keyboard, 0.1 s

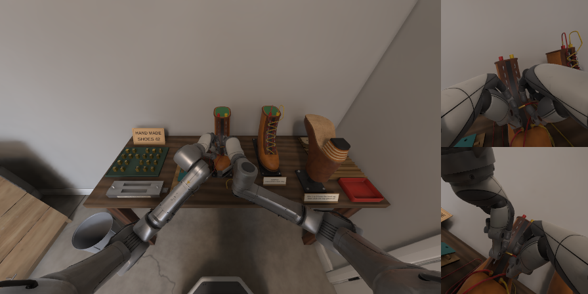R 21 486 542, -19 67 71, -12 -74 66, 0, tips 18 39 122, 19 63 124, 7 47 80, -11 44 71. L -8 488 538, 48 79 39, 0 44 -90, 0, tips 19 -44 122, 20 -57 123, 7 -48 68, -11 -47 60. Base. Head 0 42. Camera 618, 0 67 74, 100 0 0

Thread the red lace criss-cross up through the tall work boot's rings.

R> x1 thumb 0 2 0 index 1 -2 0
